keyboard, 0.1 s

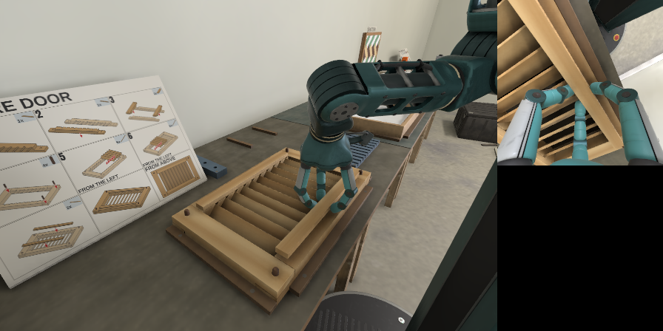R 144 307 402, 6 100 -3, -18 -2 -98, 26, tips 0 -19 152, 23 13 153, -16 9 151. Base. Camera 357, -1 48 88, 100 2 0

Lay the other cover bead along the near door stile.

> f1 x15
